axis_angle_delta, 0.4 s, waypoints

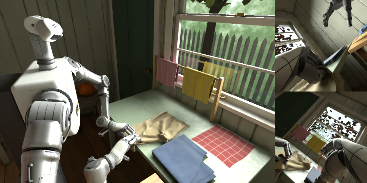R 354 -130 952, 64 39 -67, 57 35 74, 99, tips 9 -7 134, 25 108 136, 7 109 136, -12 109 132. L 406 48 833, 58 -43 -69, -51 47 -72, 0, tips 19 -50 131, 25 -64 135, 6 -60 134, -11 -58 131. Base. Camera 218 -732 1598, 25 85 -46, 96 -29 -2

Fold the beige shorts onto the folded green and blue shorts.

right position: 0.0 0.0 0.0; thumb: 0.0 0.1 0.0; index: 0.0 0.0 0.0; middle: 0.0 0.0 0.0; ring: 0.0 0.0 0.0
left position: -0.3 1.5 2.7; rotation: 0.93 -0.15 -0.35 10.2; thumb: 0.3 -3.0 -1.7; index: -0.4 2.5 -1.1; middle: 0.0 1.0 -0.5; ring: 0.0 0.0 0.0
base: 0.0 0.0 0.0
